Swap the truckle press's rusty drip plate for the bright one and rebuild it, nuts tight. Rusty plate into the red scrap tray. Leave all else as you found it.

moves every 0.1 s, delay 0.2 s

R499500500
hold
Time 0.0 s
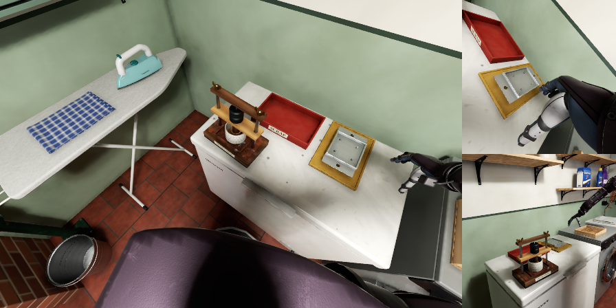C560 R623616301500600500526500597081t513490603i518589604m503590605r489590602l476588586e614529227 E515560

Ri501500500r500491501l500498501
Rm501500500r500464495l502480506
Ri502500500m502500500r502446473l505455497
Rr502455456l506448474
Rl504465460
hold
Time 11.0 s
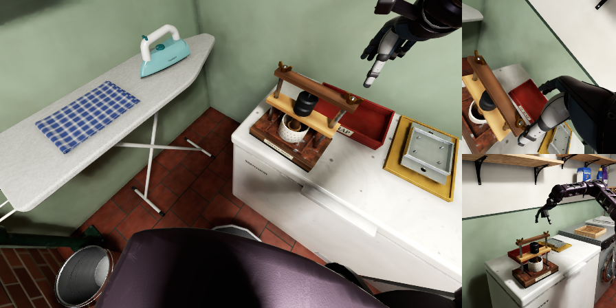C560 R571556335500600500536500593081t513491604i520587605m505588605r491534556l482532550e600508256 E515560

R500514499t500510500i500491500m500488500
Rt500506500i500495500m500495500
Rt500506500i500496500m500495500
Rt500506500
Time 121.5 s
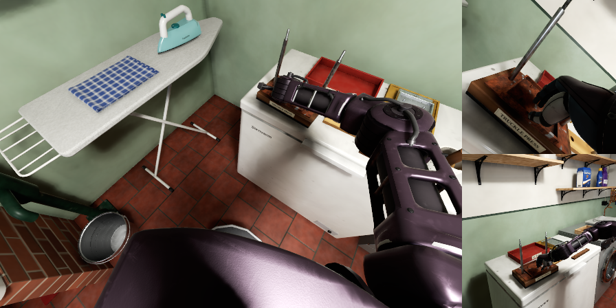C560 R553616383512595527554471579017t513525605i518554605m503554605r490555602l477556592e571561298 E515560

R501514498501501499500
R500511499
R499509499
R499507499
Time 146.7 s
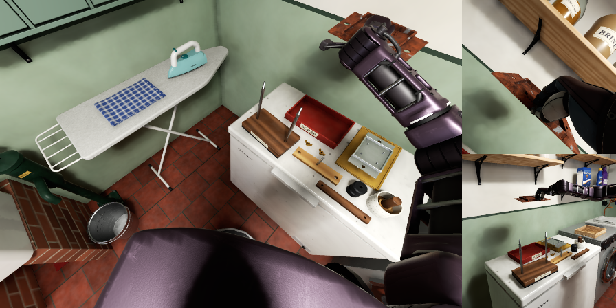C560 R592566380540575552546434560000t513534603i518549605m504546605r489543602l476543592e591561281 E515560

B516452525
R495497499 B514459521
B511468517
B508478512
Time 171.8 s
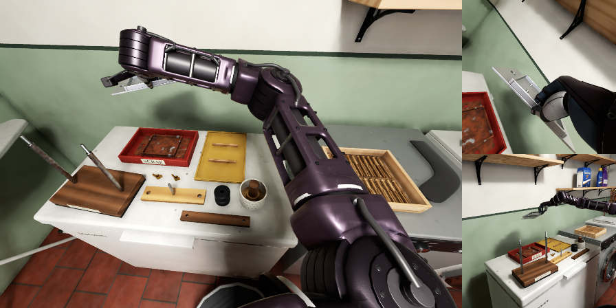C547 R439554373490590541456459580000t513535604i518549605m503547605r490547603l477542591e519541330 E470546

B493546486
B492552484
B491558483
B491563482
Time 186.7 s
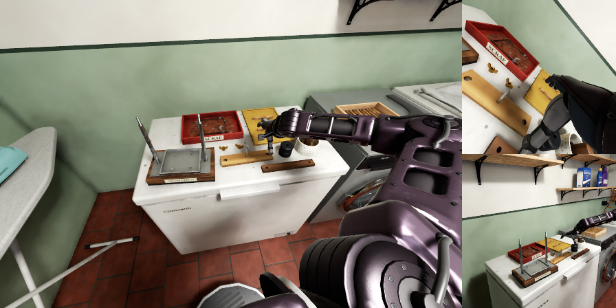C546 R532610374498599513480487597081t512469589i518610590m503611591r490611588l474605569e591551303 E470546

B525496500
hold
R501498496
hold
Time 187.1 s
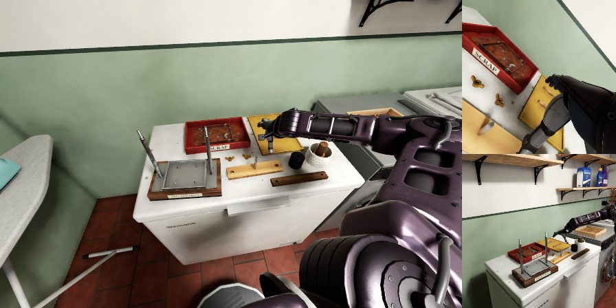C547 R532610374499599512480487597081t512469589i518610590m503611591r490611588l474605569e590551304 E470546

hold
hold
hold
hold
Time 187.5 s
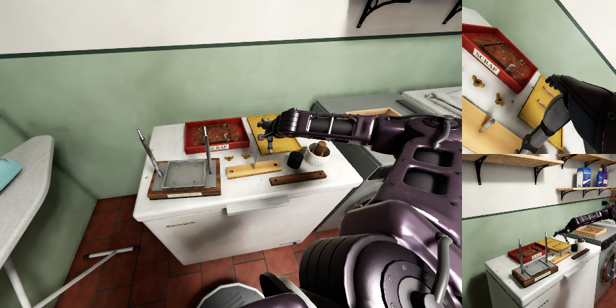C546 R531610375498599513480487597081t512469589i518610590m503611591r490611588l474605569e589551307 E470546

hold
R501498498
R509492498
R520485498499500500500
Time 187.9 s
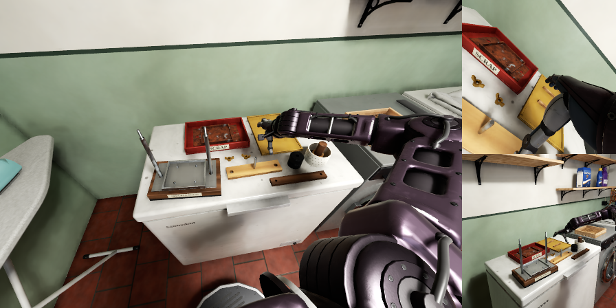C546 R531610375498599513480487597081t512469589i518610590m503611591r490611588l474605569e589551307 E470546

R534477498498500500500
R544474497497501499500
R552478499497501499500
R556487500496501499500
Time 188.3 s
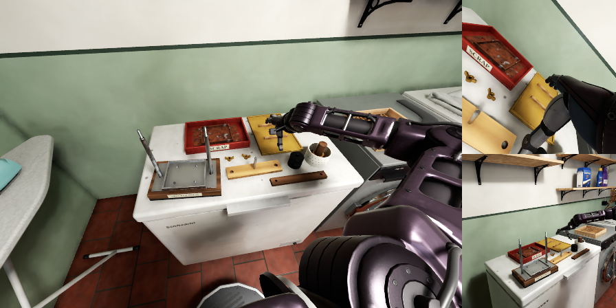C546 R541604374498599511480489597081t512469589i518610590m503611591r490611588l474605569e594553301 E470546

R557500502
R555512503497500499500e508508483
R553524503497500499500e505508488
R550530502497501499500e503506492
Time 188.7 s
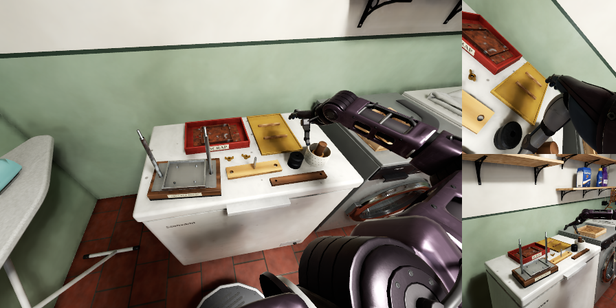C546 R564600375499600507481493598081t512469589i518610590m503611591r490611588l474605569e600556291 E470546

R546534501497501499500e501503497
R543535500497501499500
R533529500
R523520500499500499500
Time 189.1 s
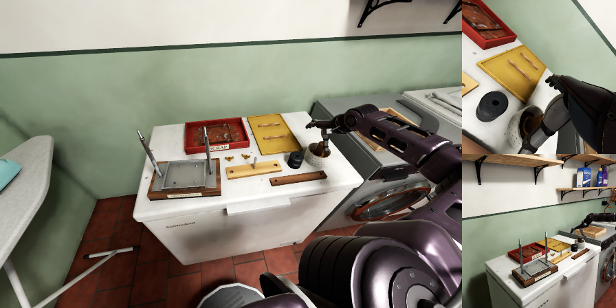C546 R584613375500600502482498598081t512469589i518610590m503611591r490611588l474605569e602559287 E470546

R511510500
R504504499
R499500499
hold
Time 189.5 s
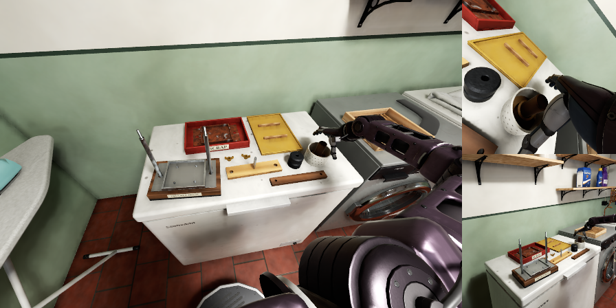C546 R592620376500600500482500598081t512469589i518610590m503611591r490611588l474605569e601558288 E470546

hold
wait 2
R497499499
hold
hold
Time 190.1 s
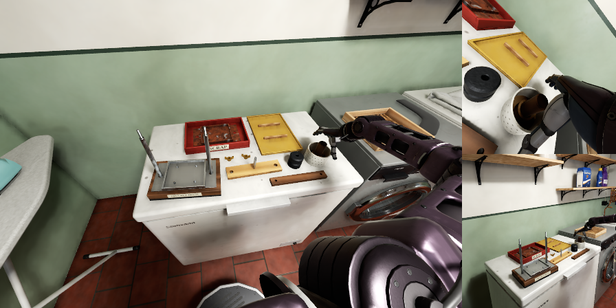C546 R592620376500600500482500598081t512469589i518610590m503611591r490611588l474605569e601558288 E470546

hold
R497509500500501500500
R496518500499501500500
R497520501
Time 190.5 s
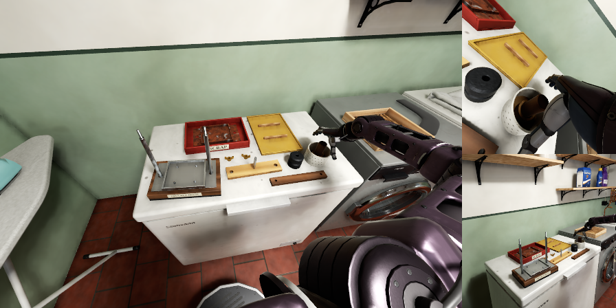C546 R592620376500600500482500598081t512469589i518610590m503611591r490611588l474605569e601558288 E470546

R498515501
R499509499
hold
hold
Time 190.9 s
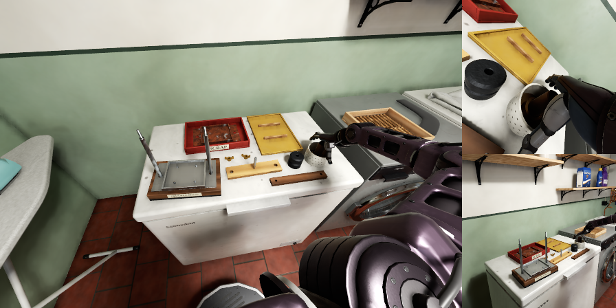C546 R591628376500600499483501599081t512469589i518610590m503611591r490611588l474605569e599558292 E470546

Rt500503503i500492506m500494505r500494505l501496505
Rt500510509i500486510m500488509r500488509l502491510
Rt500512509i500486509m500488509r500488509
Ri500487508m500488508r500488508l501491508
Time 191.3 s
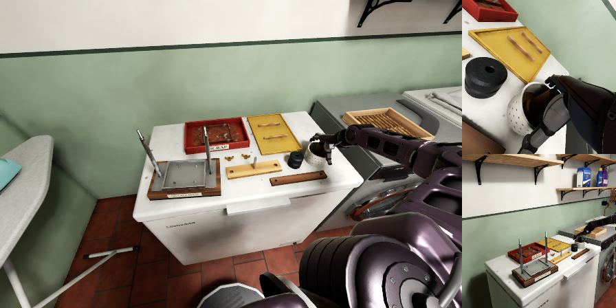C546 R592628376500600499483501599081t512470590i518607593m503608593r490608590l475604572e599558292 E470546

Rt500506503i500498502m500488507r500489507l501489508
Ri500504498m500488505r500489505l500490507
Rt500504503m500490503r500490503l500491506
Rt500506503m500502499r500495501l500497502
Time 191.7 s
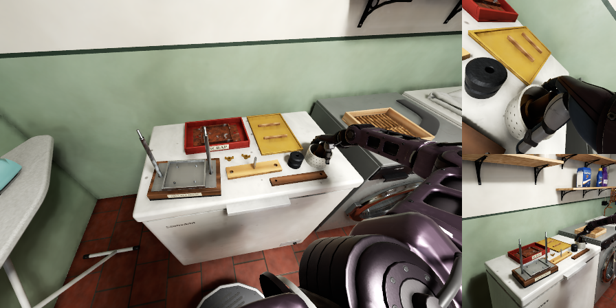C546 R592628376500600499483501599081t512481599i518595601m503593604r490593600l476591583e599558292 E470546

Rt500507504i500501499r500497500
Rt501510503i500489505m500494501r500501500
R498499500t501527504i499480507m500486502r500496501
Rt503542502i499474507m500482502r500494501
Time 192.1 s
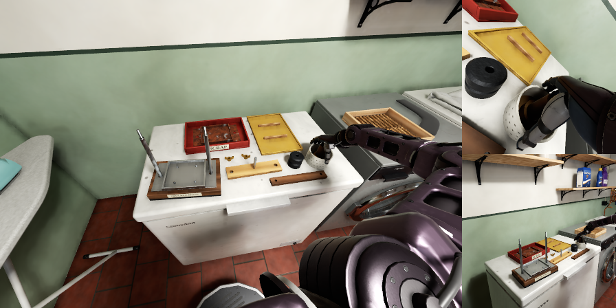C546 R592628376500600499483501599081t513485602i518600598m503592604r490587602l476586586e599558292 E470546

R498499500t502539501i499480503m500483501r500491502
R499494499t500541499i500478504m501479500l500497502
R499489499t498541499r501491502
R499483499t496540499
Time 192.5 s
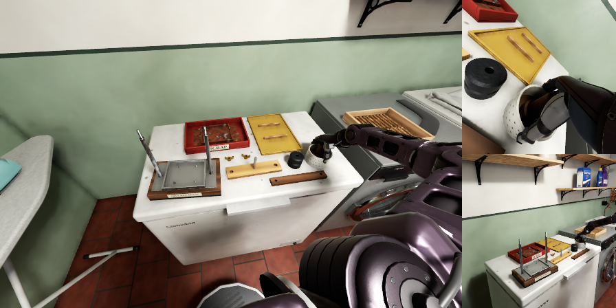C546 R591628376500600500483501599081t516491603i517589603m502590605r489587602l476586586e599558292 E470546

R498483499t495538499r501492501
R498487499t495536500i499479504
Rt495537499
hold
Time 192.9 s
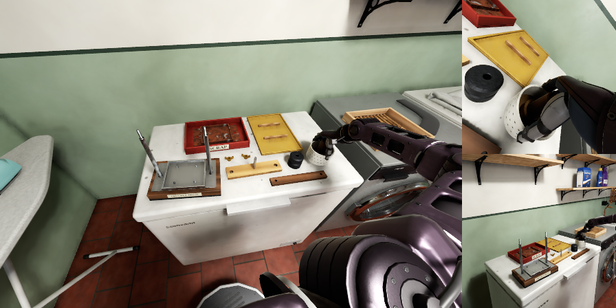C546 R591622376500600500483501599081t515492603i518590603m503590604r489588602l476583588e600558290 E470546

R499499499t496535500r502491502
Rt496534500i500480503m502479500
Rt496535500i500480504
Rt496539499i499478503m502478500
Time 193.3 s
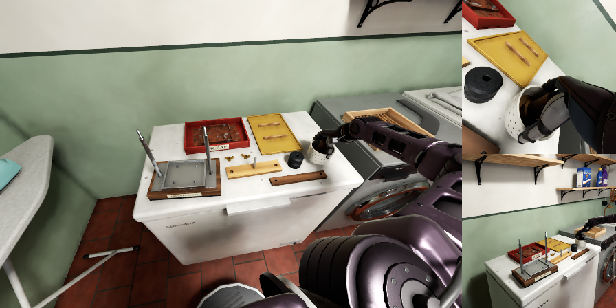C546 R591622376500600499483501599081t513491603i518590603m503590604r489588602l476583588e600558290 E470546

Rt498539499
hold
R497493501t499537500i498480504
R492484505t499539499i498478504
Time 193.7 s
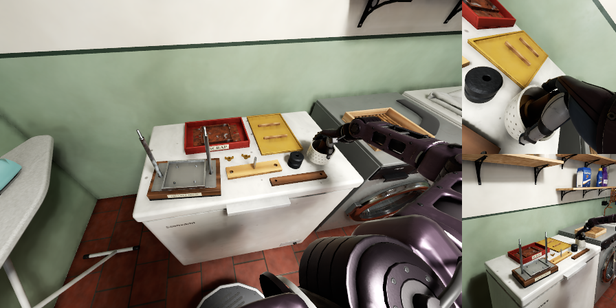C546 R591622376500600499483501599081t512491603i518589603m504590604r490588602l476583588e600558289 E470546

R486472511t499540499m501477500
R481461516500501500500t498539499
R477454519t498537500i498479504r500490502
R475451519t499536500m501478500
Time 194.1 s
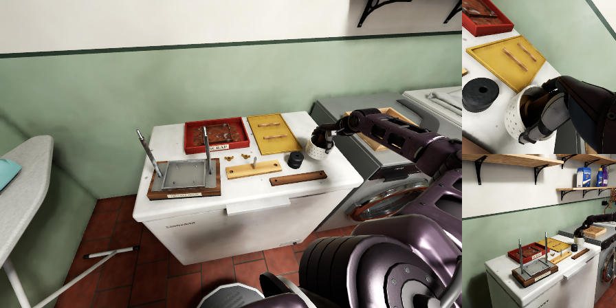C546 R588614379500600499483501599081t512491603i518590603m504591604r490589602l476583588e600557291 E470546

R474450519
R473450519t499539499i499478503
R471451519
R469452518t498536500i499480503r501491502
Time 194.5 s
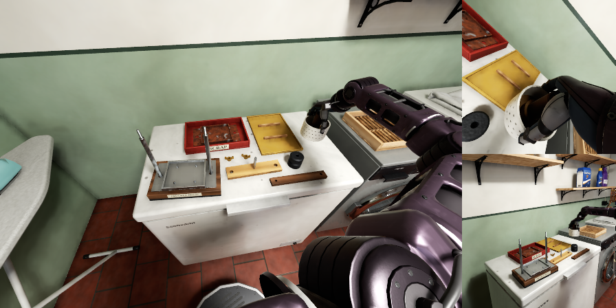C546 R579595387500600499484501599081t513491603i518590603m503590604r489588602l476583588e596553297 E470546

R468454516501501499500
R466455515t499537500
R464457513t499539499i498479503m501477500
R461458512
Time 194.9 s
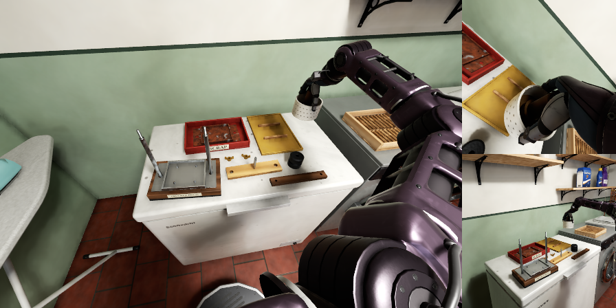C546 R567577394501600500485500599081t513491603i518589603m503590604r490588602l476583588e589547306 E470546

R458460510500501500500e471475520
R455462509e469474518
R454465507
R451469504
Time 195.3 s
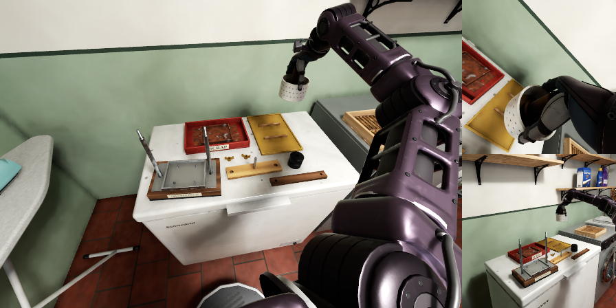C546 R551561399500600499485501599081t513491603i518590603m503591604r489588602l476583588e578538315 E470546

R449473502e467474510
R446476499t497537499i499478504r502491502e467472506
R446480495501501500500e469474504
R445487491e471481504
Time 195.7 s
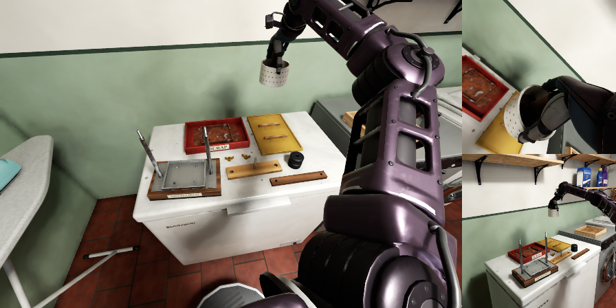C546 R532549401501600499486501599081t513491603i518590603m503591604r489588602l476583588e565529320 E470546

R445494489t497538499e473486503
R445500486e475491504
R446506482500501500500t496535500i498479504e478494503
R448512479e481497503
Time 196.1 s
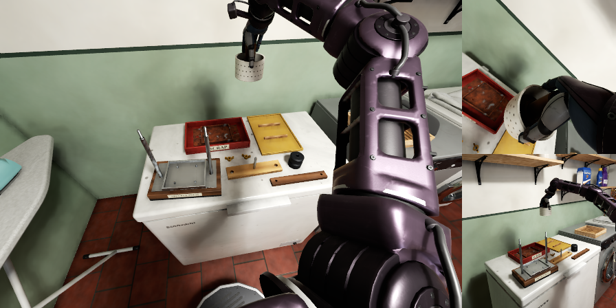C546 R510545398501600500486500599081t513492603i518590603m503591604r490589603l476583588e553520322 E470546

R451518476e484499503
R454523473t498538499i498478503m502477500e486501503
R459527472e487502503
R462531471500501501500t499536500i498480503e487502503
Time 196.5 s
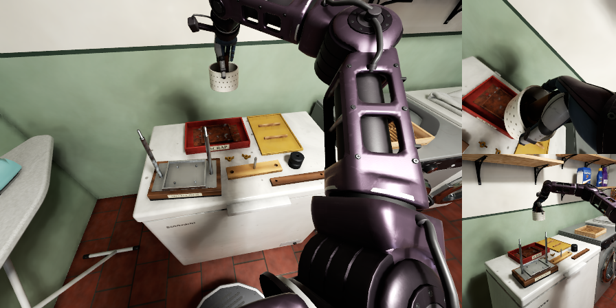C546 R489552390501600500488500599081t511491603i518590603m503590604r490588603l476583588e545518323 E470546

R465535470
R469538469500501500500t499537500i498479504r501491502
R472539469t499539499
R475541469500501500500
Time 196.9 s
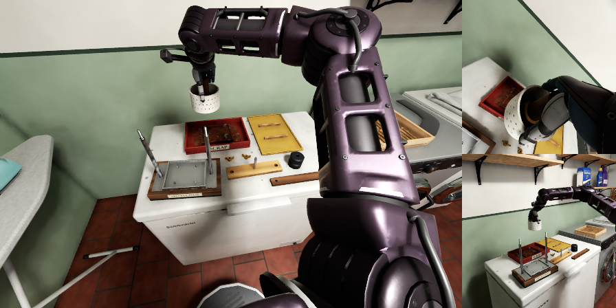C546 R475565379500600500488500599081t512491603i518590603m503590604r490589603l476583588e539519325 E470546

R477542469t499537500
R480542469t499535500i498479503e482511505
R481543468e480512504
R483543468500501500500t499537500e479514504
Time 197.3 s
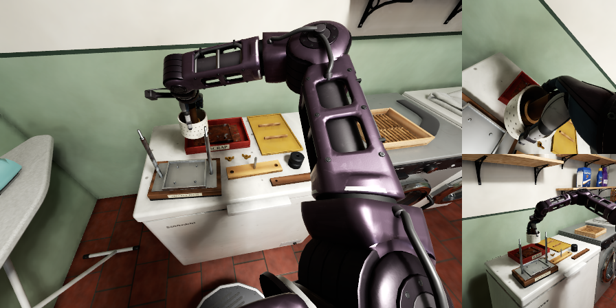C546 R465582367501600500490500599081t512491603i518590603m503590604r490589603l476583588e533523327 E470546

R484545468e477517504
R485543470500501500500
R487538474
R491529479
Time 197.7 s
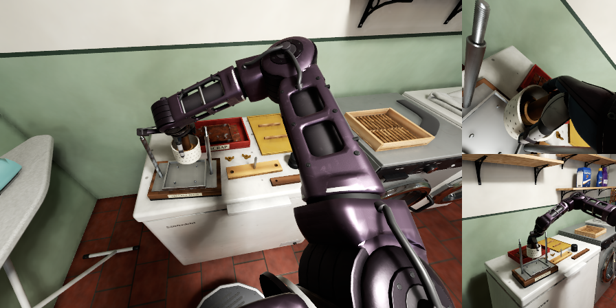C546 R458600355501600500490500600081t513491603i518589603m504590605r490588603l476583588e525529329 E470546

R495517487t499539499i498479503
R498506493
R499500497
Rt498537500i498479504
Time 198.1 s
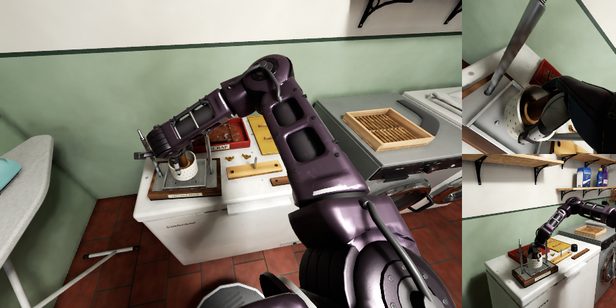C546 R455611348501600500491500600081t513491603i518590603m503590604r490588603l476583588e518536329 E470546

hold
Rt497538499i498478504m501476500
hold
R500499499500501500500t497536500i499479504r501492501
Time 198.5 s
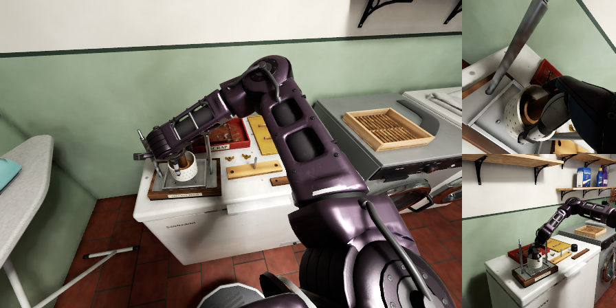C546 R455611348501600500491500600081t513491603i518590603m503590604r490588603l476583588e518536329 E470546

hold
hold
Rt497538499
hold
R500498498t497535500i498480503m502477500
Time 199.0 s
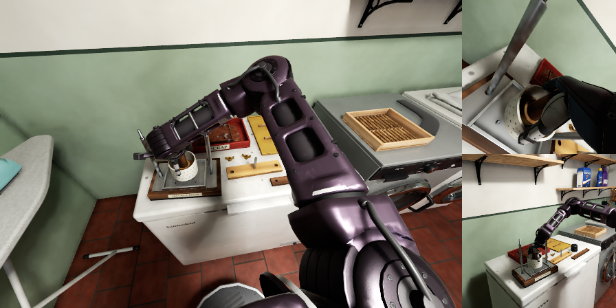C546 R455611348501600500492500600081t513491603i518590603m503590605r490588603l476583588e517536329 E470546

R501498498t498533500i498481503
hold
Rt498537500i498480504r501491502
hold
Rt497535500
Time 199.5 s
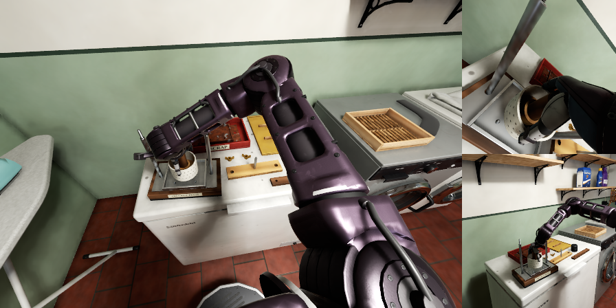C546 R456611348501600500492500600081t513491603i518590603m504590605r490588602l476583588e518536329 E470546

Rt498533501i498481504
R500503499
R499508499500500501500t498536500i498480503r501492502
R499510499t498538500i498479503
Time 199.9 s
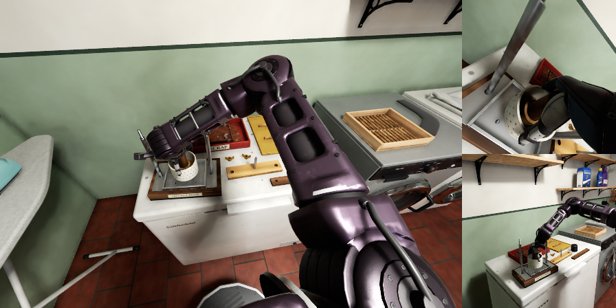C546 R456611348501600500492500600081t512490603i518590603m504590605r490588603l476583588e518536329 E470546

R500509499
R500508499t498536500i498481503
R500508499
Rt499538500
